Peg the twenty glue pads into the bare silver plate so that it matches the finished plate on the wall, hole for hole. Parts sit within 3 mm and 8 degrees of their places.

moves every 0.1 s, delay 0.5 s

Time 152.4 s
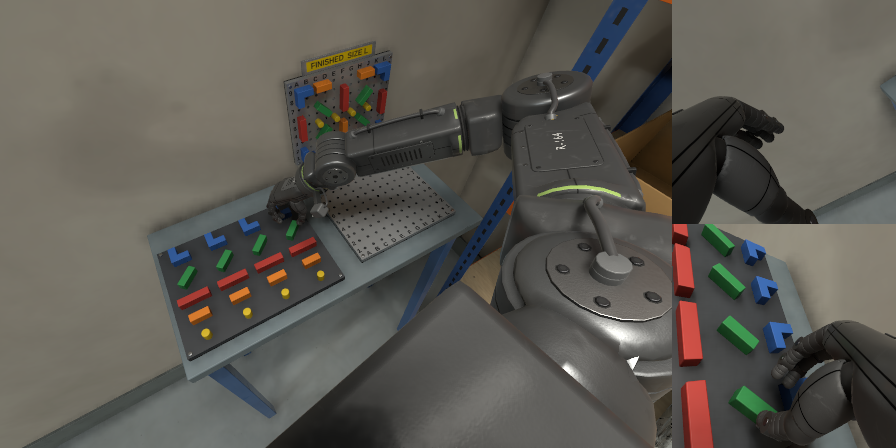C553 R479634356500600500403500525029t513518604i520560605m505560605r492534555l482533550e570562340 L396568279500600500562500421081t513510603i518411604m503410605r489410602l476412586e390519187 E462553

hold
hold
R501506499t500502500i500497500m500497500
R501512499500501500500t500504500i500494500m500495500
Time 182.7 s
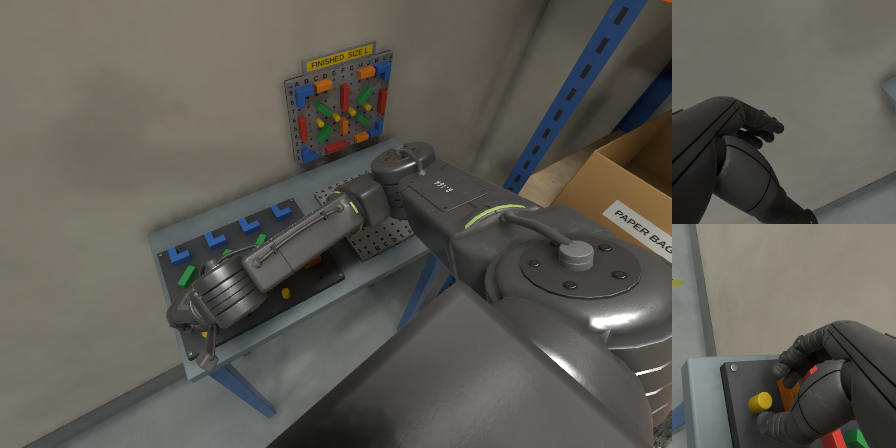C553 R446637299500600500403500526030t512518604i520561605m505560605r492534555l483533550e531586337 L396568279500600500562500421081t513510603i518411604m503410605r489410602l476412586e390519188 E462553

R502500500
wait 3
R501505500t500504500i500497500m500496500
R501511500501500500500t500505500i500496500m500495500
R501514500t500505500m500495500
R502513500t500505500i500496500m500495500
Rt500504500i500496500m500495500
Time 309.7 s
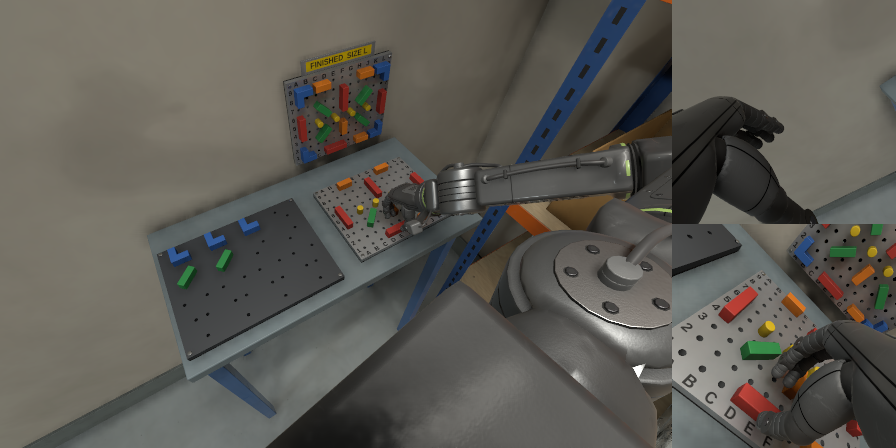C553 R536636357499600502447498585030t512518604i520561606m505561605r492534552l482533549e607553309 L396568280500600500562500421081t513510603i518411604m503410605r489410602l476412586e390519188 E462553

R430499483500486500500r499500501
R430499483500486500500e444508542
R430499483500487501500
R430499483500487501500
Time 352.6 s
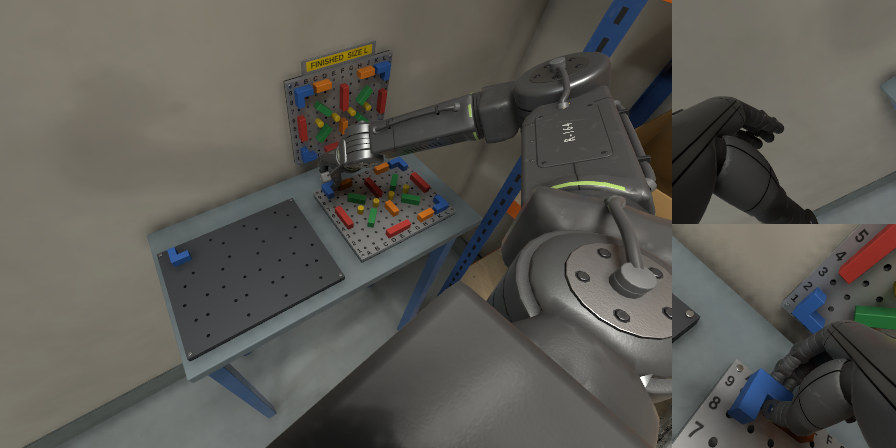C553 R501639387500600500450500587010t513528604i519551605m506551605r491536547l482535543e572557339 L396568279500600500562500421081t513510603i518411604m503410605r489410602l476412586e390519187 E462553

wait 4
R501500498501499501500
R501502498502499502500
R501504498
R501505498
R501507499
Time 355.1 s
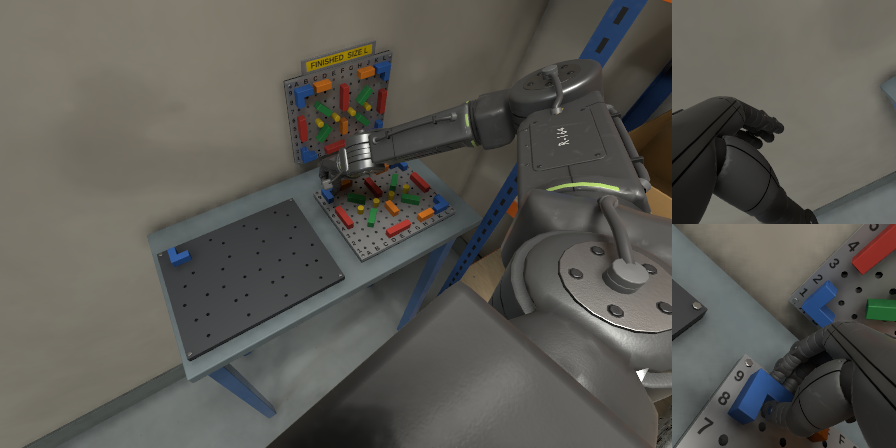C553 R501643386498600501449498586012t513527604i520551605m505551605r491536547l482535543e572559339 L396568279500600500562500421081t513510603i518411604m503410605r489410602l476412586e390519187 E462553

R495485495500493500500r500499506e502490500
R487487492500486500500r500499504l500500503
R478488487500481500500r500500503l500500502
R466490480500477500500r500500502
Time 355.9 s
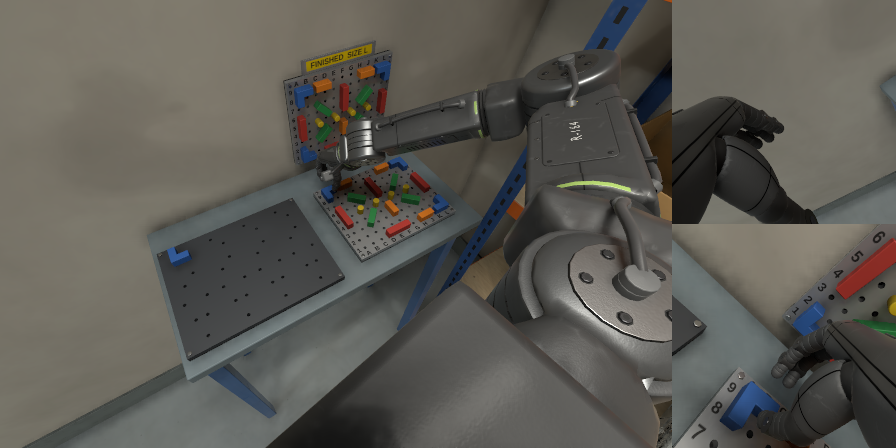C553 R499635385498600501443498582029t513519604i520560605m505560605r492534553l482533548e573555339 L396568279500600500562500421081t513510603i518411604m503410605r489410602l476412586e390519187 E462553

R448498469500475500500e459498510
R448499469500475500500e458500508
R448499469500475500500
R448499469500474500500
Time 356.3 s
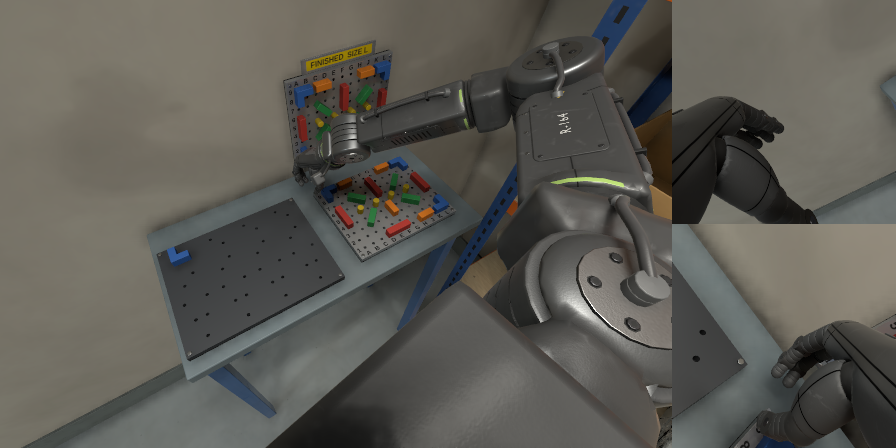C553 R486633379498600501424498564029t513518604i520560605m505560605r492534555l482533549e567553342 L396567279500600500562500421081t513510603i518411604m503410605r489410602l476412586e390519187 E461553

R448499469500474500500
R448499469500474500500
R448499469500475500500
R448499469500475500500
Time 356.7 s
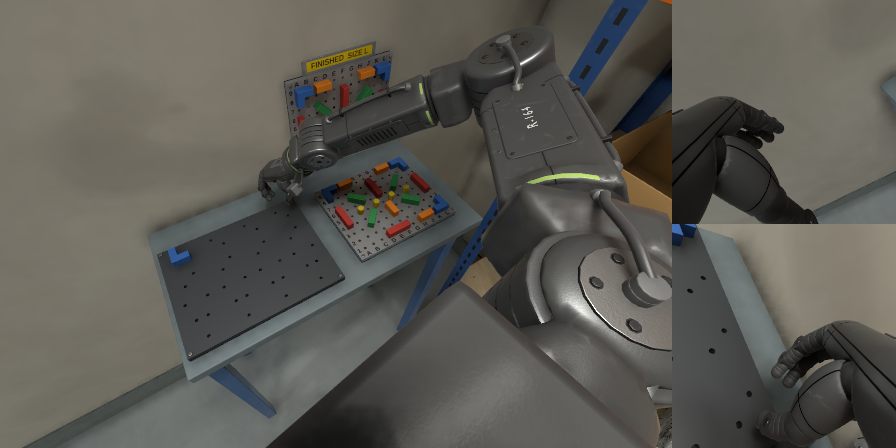C553 R470633369499600500408499540029t513518604i520560605m505560605r492534555l482533550e555552345 L396568279500600500562500421081t513510603i518411604m503410605r489410602l476412586e390519187 E462553

R448499468500474500500
R448500468500474500500
R450502469500474501500
R455504473500474501500e449524480
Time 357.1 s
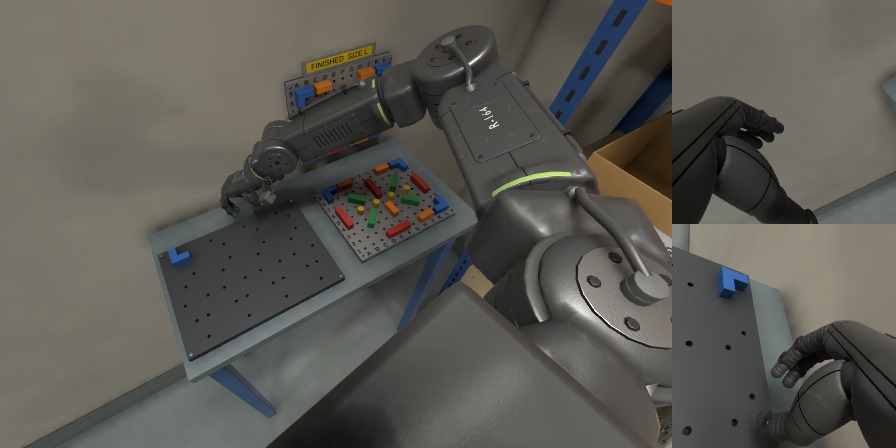C553 R453634360499600500401499512030t513518604i520560605m505560605r492534555l482533550e540553346 L396568279500600500562500421081t513510603i518411604m503410605r489410602l476412586e390519187 E462553

R462506477501475501500
R472507483501479501500
R481508487501484500500
R489508492500490500500
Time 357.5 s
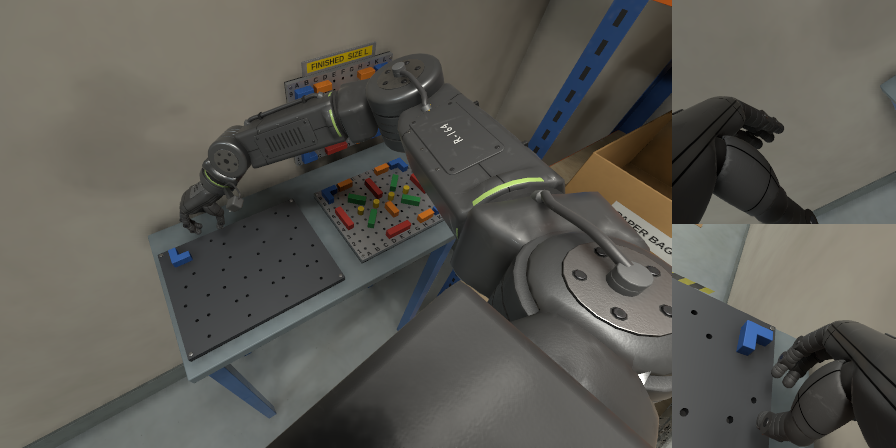C553 R435634350500600500401500484030t513518604i520560605m505560605r492534555l482533550e525561344 L396568279500600500562500421081t513510603i518411604m503410605r489410602l476412586e390519187 E462553

R495507495
hold
hold
hold
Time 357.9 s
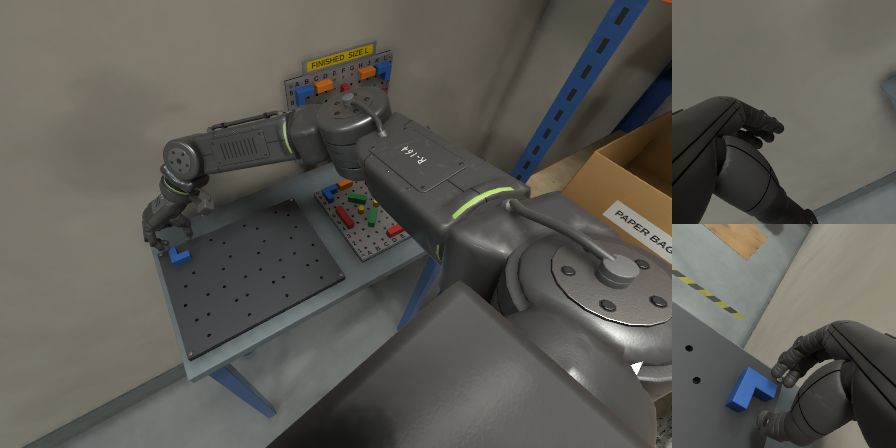C553 R422635342500600500410500457030t513518604i520560605m505560605r492534555l482533550e510567338 L397568279500600500562500421081t513510603i518411604m503410605r489410602l476412586e391519187 E462553

hold
hold
hold
R503499500
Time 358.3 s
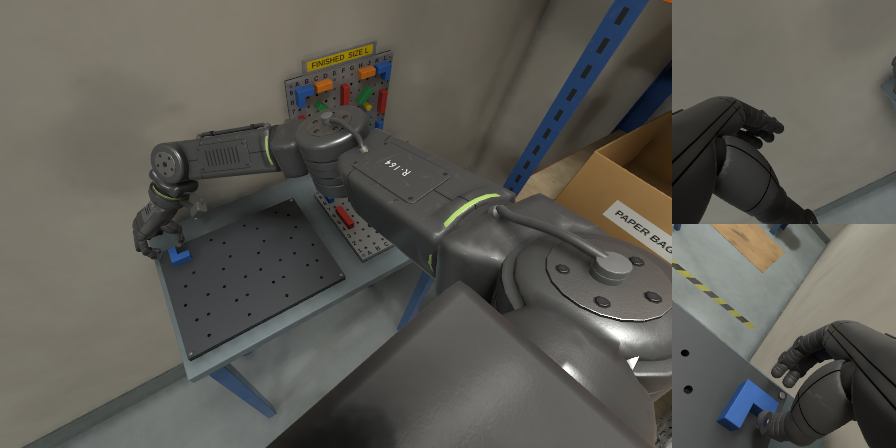C553 R418637340501600500414500449030t513518604i520560605m505560605r492534555l482533550e505570334 L397568279500600500562500421081t513510603i518411604m503410605r489410602l476412586e391519187 E462553

hold
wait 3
R502506500501500501500t500504500i500496500m500495500
R502512501
R502514501t500504500i500496500m500495500
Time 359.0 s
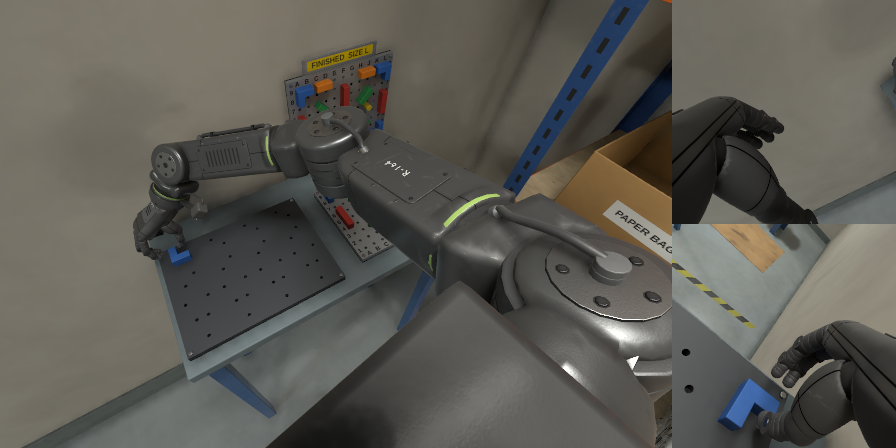C553 R419637340500600500414500449030t513518604i520560605m505560605r492534555l482533550e505570334 L396568279500600500562500421081t513510603i518411604m503410605r489410602l476412586e391519187 E462553

R501512501t500503500i500496500m500495500
Rt500503500i500496500m500495500
R502504500t500503500i500496500m500495500
Rt500503500i500496500m500495500
Rt500503500i500495500m500500499
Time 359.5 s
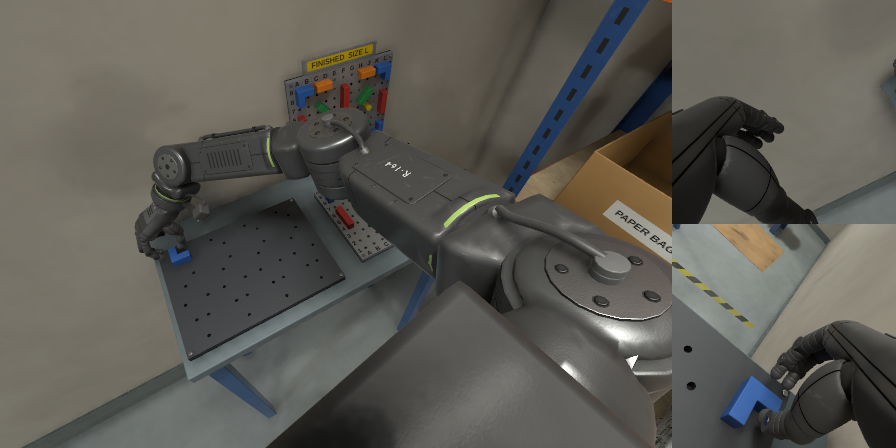C553 R419639341500600500414500449024t513521604i520558605m505557605r492534555l482533550e505572334 L396568279500600500562500421081t513510603i518411604m503410605r489410602l476412586e391519187 E462553

Rt500504500i500495500m500500499
Rt500504500i500501500
Rt500502499i499497499m500497499
R502499499t501508497i498493497m499494498r500500498l501500499
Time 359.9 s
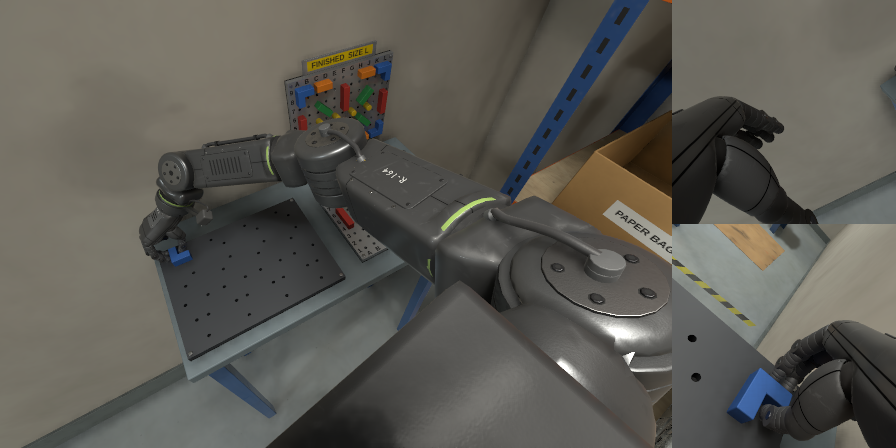C553 R419642341500600500414500449017t513524604i520554605m505552605r492534555l482533550e504574333 L396568279500600500562500421081t513510603i518411604m503410605r489410602l476412586e391519187 E462553

R501497499t501514495i498489497m499490497l501500498
R501495499t501515494i498489496m499490496r500500497
R502491500l501500498
R503487500t502516495m500492497r500500498l501500498
R505482500i499492497m500493497r500500498
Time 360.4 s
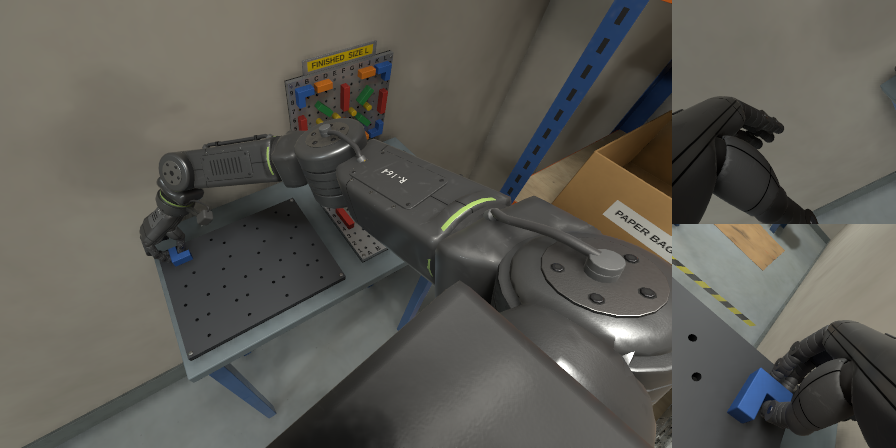C553 R419642341500600500414500449013t513527604i521552606m506552605r492534555l482533550e504574333 L397568279500600500562500421081t513510603i518411604m503410605r489410602l476412586e391519187 E462553

R509479500r500500498l500500498
R517477501
R527477502t502516494r500500498l500500498e530482518
R541480503e540481522
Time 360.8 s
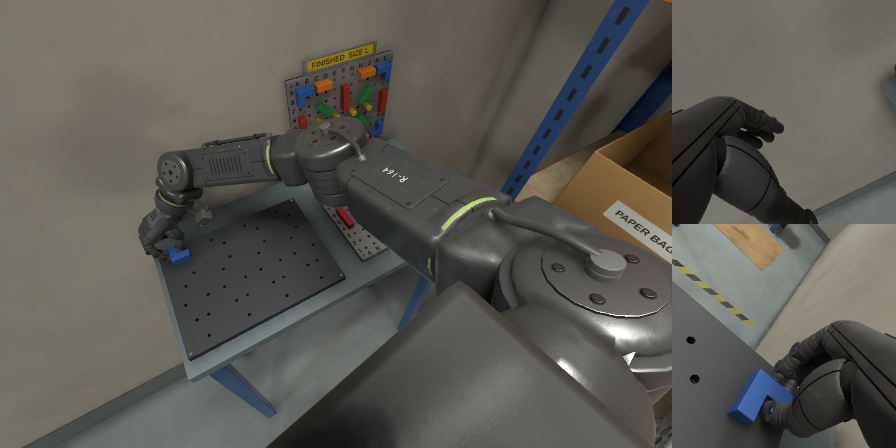C553 R419642341500600500414500449010t513527604i520550605m505550605r492534553l482533548e505573333 L397568279500600500562500421081t513510603i518411604m503410605r489410602l476412586e391519187 E462553

R552484504e552483521
R561490505r500501498l500501499e557486519
R564495505
R566498505
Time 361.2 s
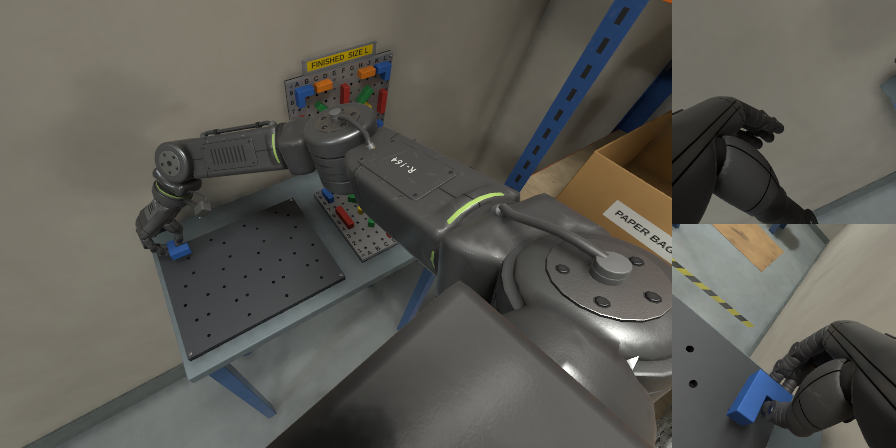C553 R421636341500600501414500450010t513527604i520550605m505550605r492534551l482533545e508570336 L397568279500600500562500421081t513510603i518411604m503410605r489410602l476412586e391519187 E461553

R566499505
R566500505
R566500505e559496497
R566500506t501516494r499501499l500501499e556494494
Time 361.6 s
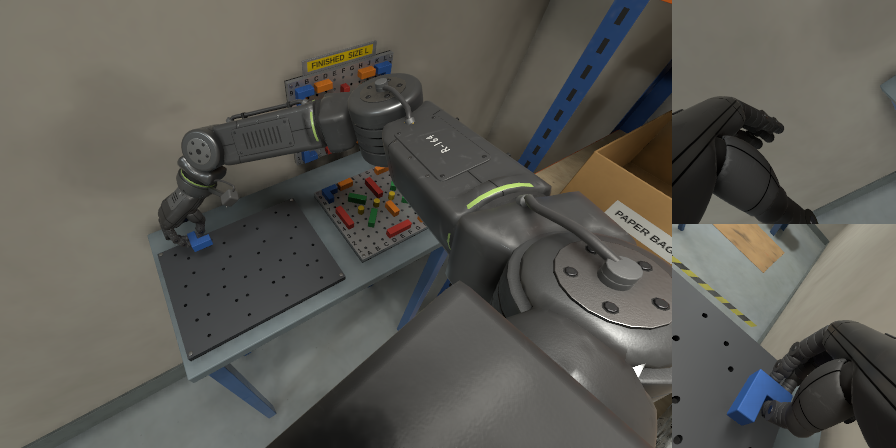C553 R435630342499600501414500450010t513527604i520550605m505550605r492534549l482533544e524564343 L397568279500600500562500421081t513510603i518411604m503410605r489410602l476412586e391519187 E462553

R566500506
R566500506
R565500505499500499500
R565500505
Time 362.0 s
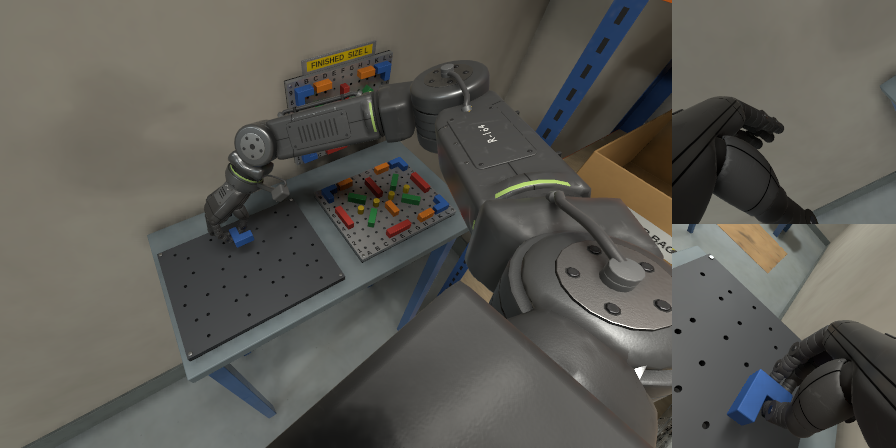C553 R455630344499600501414500450010t513527604i520550605m505550605r492535548l482534543e544561345 L396568279500600500562500421081t513510603i518411604m503410605r489410602l476412586e390519187 E462553

R565500505
R565502505
R563505505
R556510504
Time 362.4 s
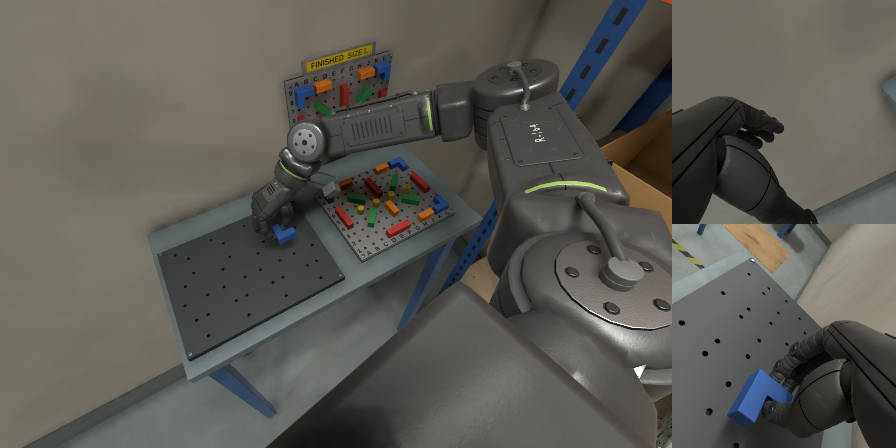C553 R474630346499600501414500450010t512527604i520550605m505550605r491535547l482535543e563560343 L396568279500600500562500421081t513510603i518411604m503410605r489410602l476412586e390519187 E462553

R546513504
R534516503
R524517502
R514516500
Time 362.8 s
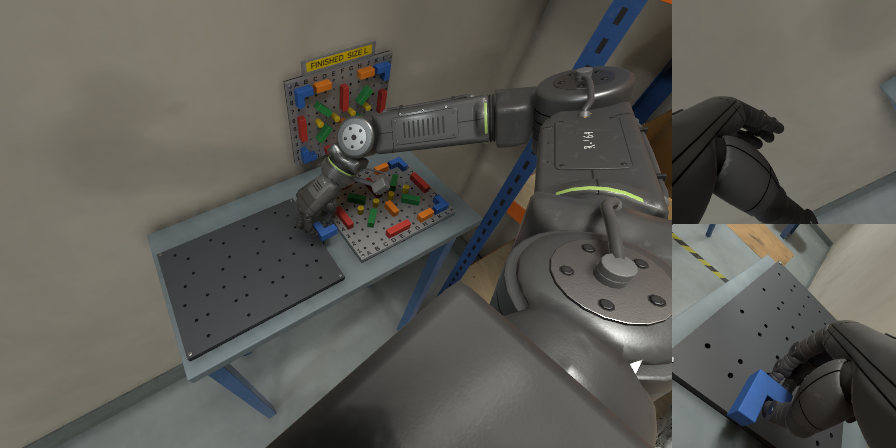C553 R497630348499600500413500450010t512527604i520550605m505550605r491535547l482535543e579558336 L396568279500600500562500421081t513510603i518411604m503410605r489410602l476412586e390519187 E462553

R508514500
R504509499
R502504499
hold
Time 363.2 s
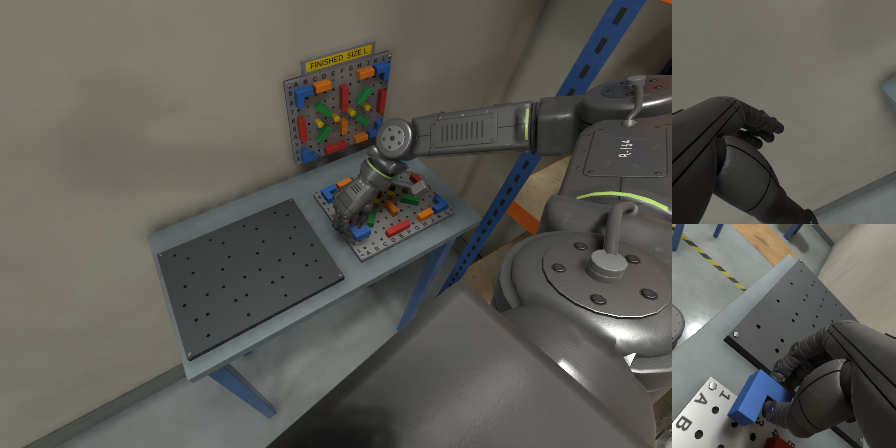C553 R513634350499600500414500450010t512527604i520550605m505550605r491535547l482535543e588557330 L396568279500600500562500421081t513510603i518411604m503410605r489410602l476412586e390519188 E461553

hold
hold
hold
R499499498
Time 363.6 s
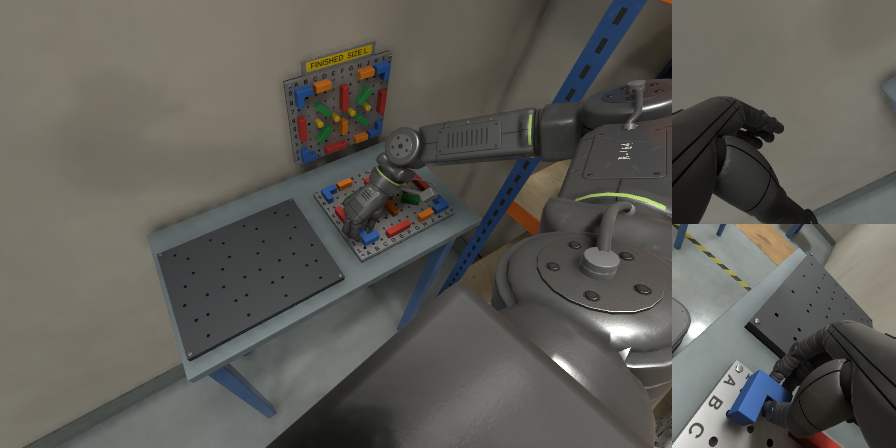C553 R517639350500600500414500450010t512527604i520550605m505550605r491535547l482535543e589558329 L396568279500600500562500421081t513510603i518411604m503410605r489410602l476412586e390519187 E462553

hold
hold
R499500499
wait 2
R500499499
hold
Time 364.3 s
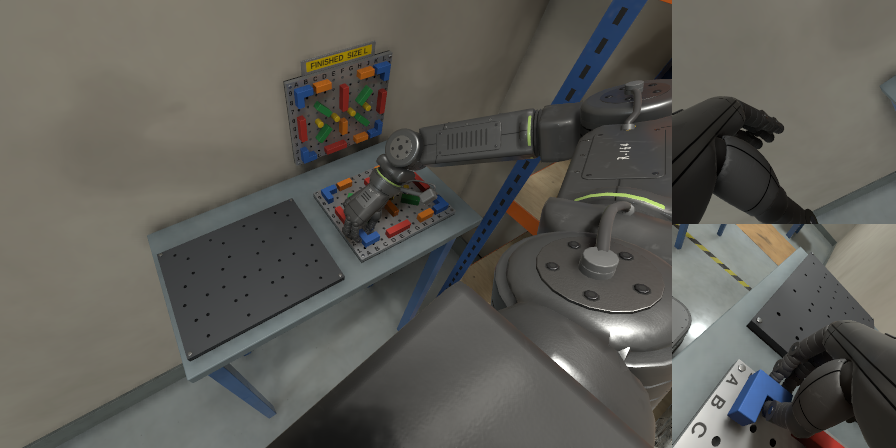C553 R517639350500600500414500450010t512527604i520550605m505550605r491535547l482535543e589558329 L396568279500600500562500421081t513510603i518411604m503410605r489410602l476412586e390519187 E462553

R501500498501501501500
R501502498501502502500
R501504498
R500505499
R500506499
R500507499
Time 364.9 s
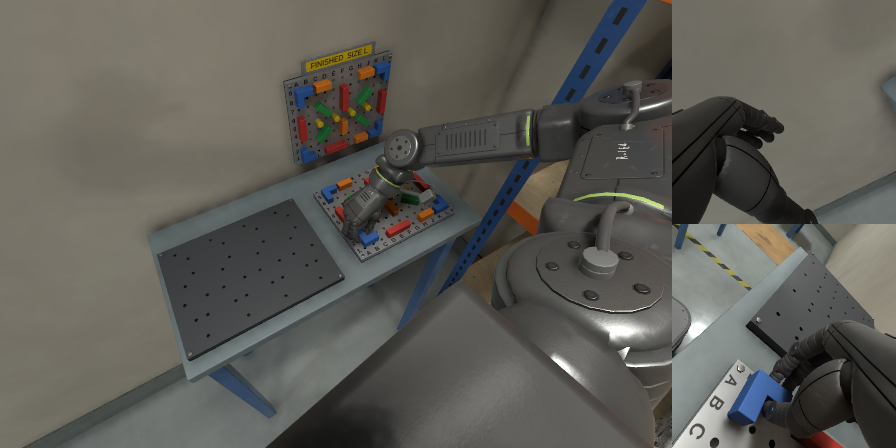C553 R516639350500600500414500450010t512527604i520550605m505550605r491535547l482535543e589558329 L396568279500600500562500421081t513510603i518411604m503410605r489410602l476412586e390519187 E462553

R500507499
Rt503516494r500501500
hold
hold
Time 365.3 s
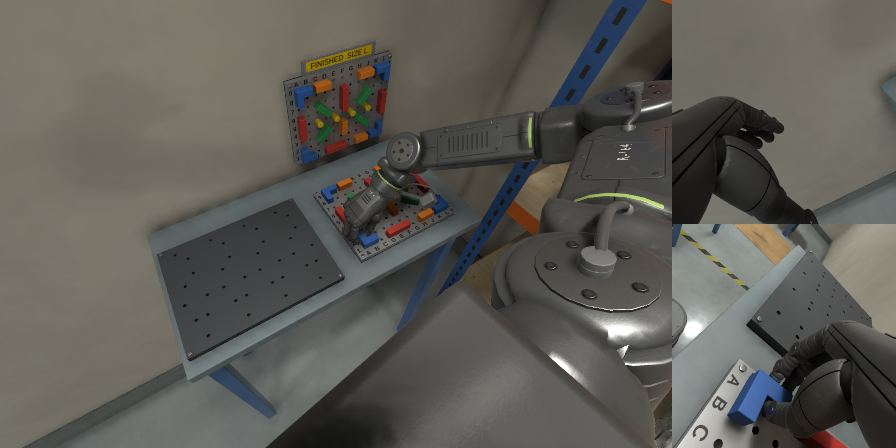C553 R516640350498600501413499451010t512527604i520550605m505550605r491535547l482535543e589559329 L396568279500600500562500421081t513510603i518411604m503410605r489410602l476412586e390519187 E462553

Rt502511496i499494498m499495497
R501499499t500503499i500498499m500498499
Rt500499500i500501500m500501500
R501498499t500499500i500502500m500501500
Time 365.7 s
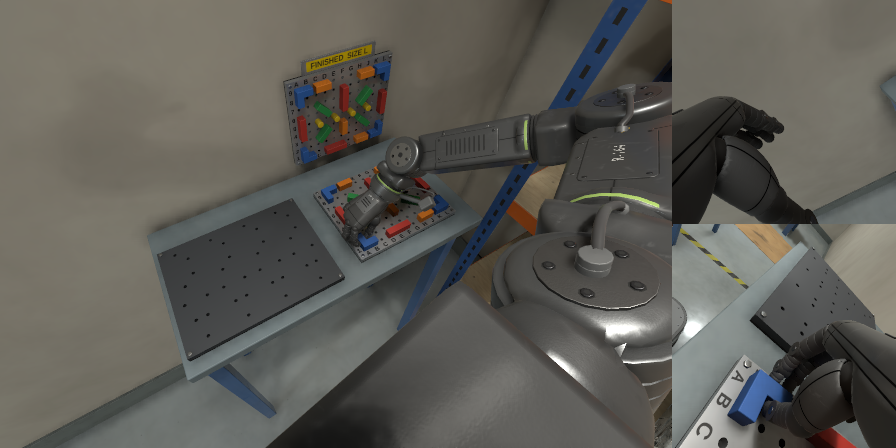C553 R516643350498600501413499451010t512527604i520550605m505550605r491535547l482535543e588559329 L396568279500600500562500421081t513510603i518411604m503410605r489410602l476412586e390519187 E462553

R500495499t500498500i500502500m500502500
R500491499t500498500i500502500m500503500
R500486499t500494500i500507500m500507500r500499501l500500501
R501482499500501500500t500493500i500508500m500508500r500498504l500499503
R503474498500504500500t500495500r500499503l500498505
R507467497500508500500i499503500r500498504l500499503
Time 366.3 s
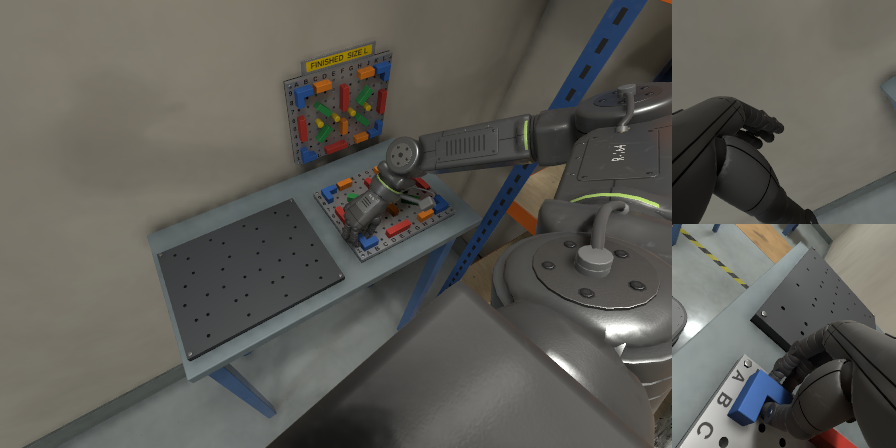C553 R516643350498600501413499451014t513525604i521552605m505552605r491536547l482535543e589559329 L396568279500600500562500421081t513510603i518411604m503410605r489410602l476412586e390519187 E462553

R515461494500514500500r500499505
R524461492500519500500l501500501
R534466489500523500500e537484458
R541474487499524500500e538487451 Le499502501
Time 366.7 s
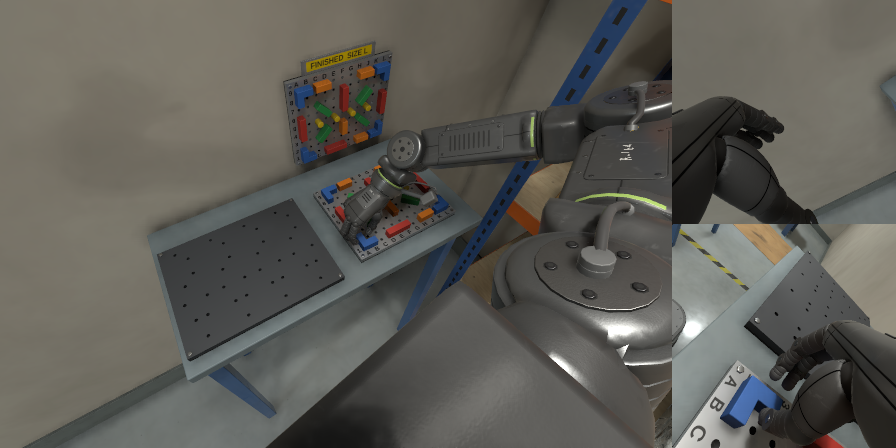C553 R516638350498600501413499452026t512520604i521558605m505559605r491535549l482534544e590558328 L396568279500600500562500421081t513510603i518411604m503410605r489410602l476412586e390519187 E462553

R544484486499524500500l500500501
R545491486499525500500l500500501
R545497485499525500500
R546499485499525499500l500500501
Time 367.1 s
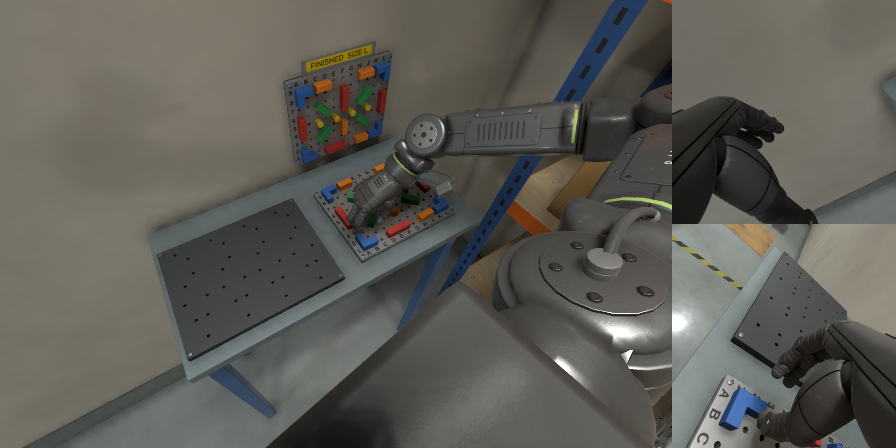C553 R522626348498600501406499466029t512518604i520560605m505561605r491533554l482533547e598554321 L396568279500600500562500421081t513510603i518411604m503410605r489410602l476412586e390519187 E462553

R546499486500525499500l500500501
R547499486500525499500
R546500486500525500500
R546501486499524500500l501500501
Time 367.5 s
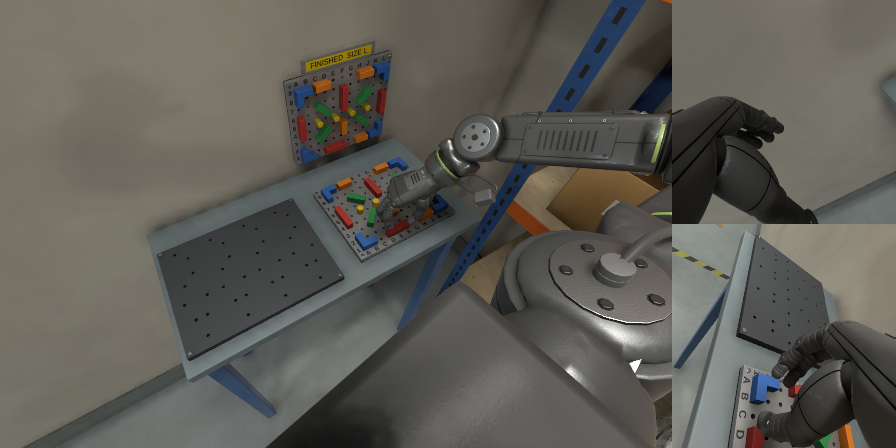C553 R534621345499600501401499489029t512518604i520560605m505561605r491534555l482533548e609549305 L396568280500600500562500421081t513510603i518411604m503410605r489410602l476412586e390520188 E462553

R543502486499524500500
R539503487499524500500
R531504490500520500500
R523504493500516499500
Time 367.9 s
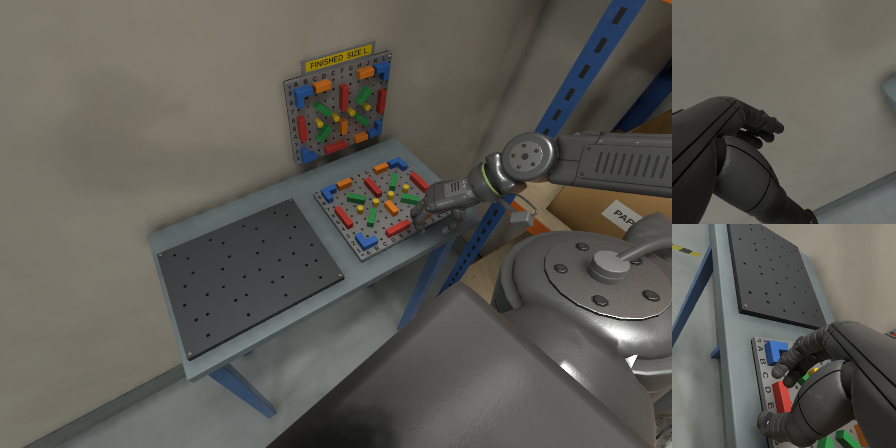C553 R548621340500600501402500518029t512518604i520560605m505561605r491534555l482533549e615544288 L396568280500600500562500421081t513510603i518411604m503410605r489410602l476412586e389520188 E462553

R514504495500510499500
R508503497
R503502498500502500500
R501501499
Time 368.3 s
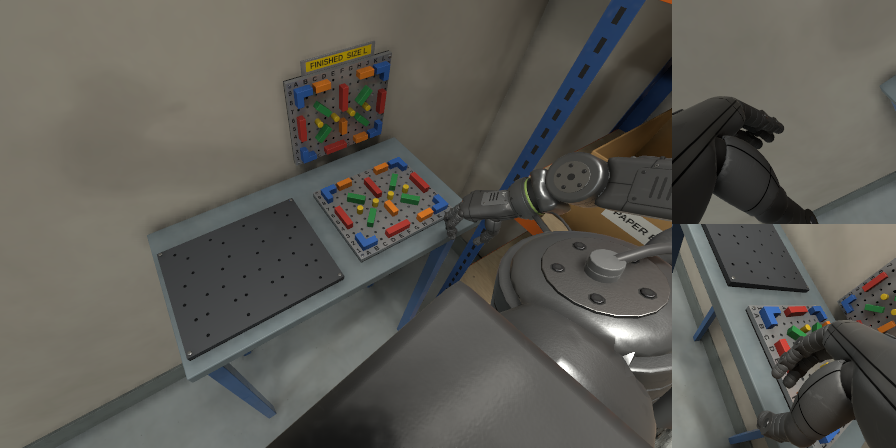C553 R562622336499600500410499544029t512518604i520560605m505561605r491534555l482533550e617540274 L396568280500600500562500421081t513510603i518411604m503410605r489410602l476412586e389520188 E462553

hold
hold
hold
hold
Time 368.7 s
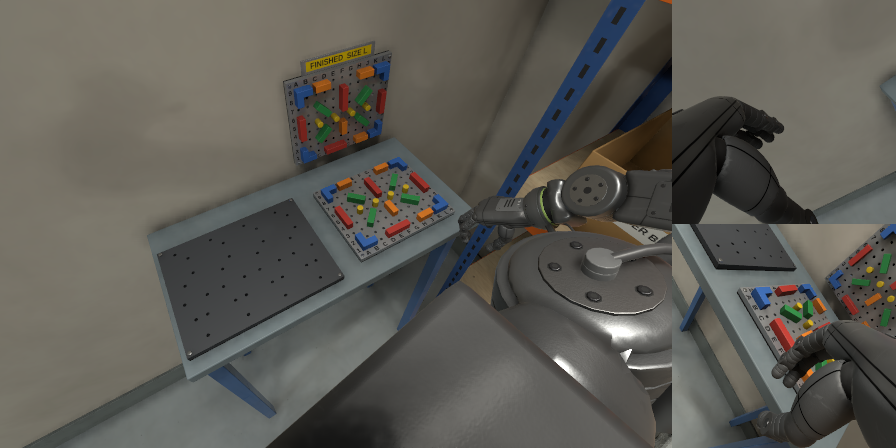C553 R569623335500600500418500557029t512518604i520560605m505561605r491534555l482533550e616537269 L396568280500600500562500421081t513510603i518411604m503410605r489410602l476412586e389520188 E462553

hold
hold
hold
hold
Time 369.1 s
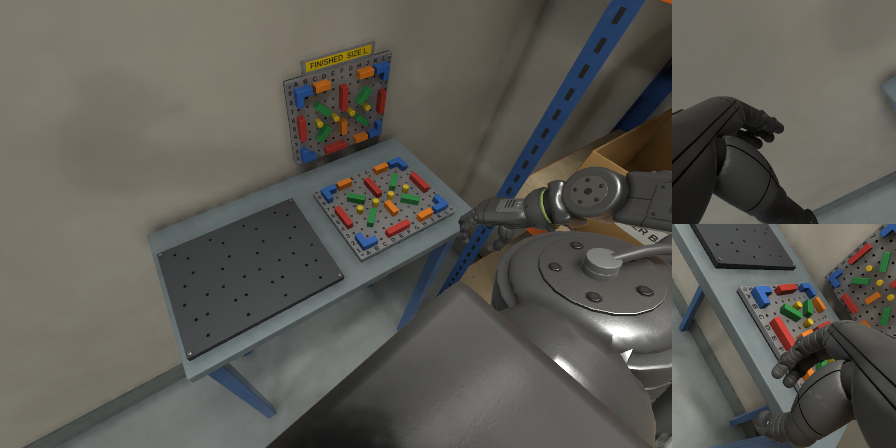C553 R569623334500600500418500557029t512518604i520560605m505561605r491534555l482533550e617538269 L396568280500600500562500421081t513510603i518411604m503410605r489410602l476412586e389520188 E462553

hold
hold
hold
hold
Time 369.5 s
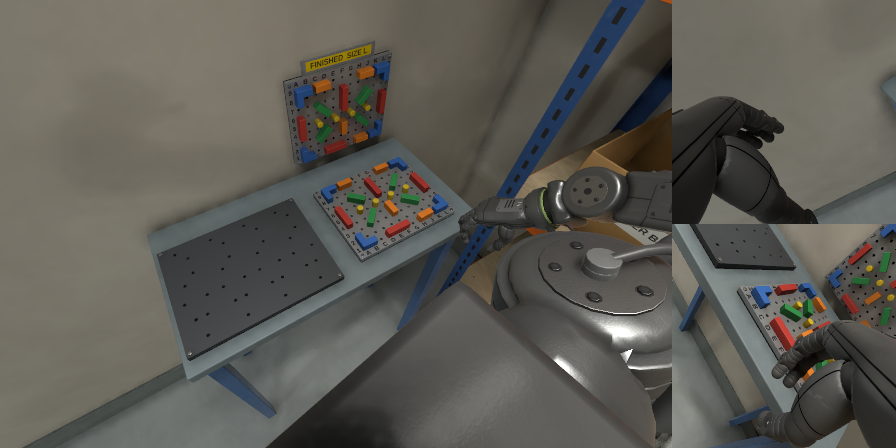C553 R569623334500600500418500557029t512518604i520560605m505561605r491534555l482533550e617538269 L396568280500600500562500421081t513510603i518411604m503410605r489410602l476412586e389520188 E462553

done
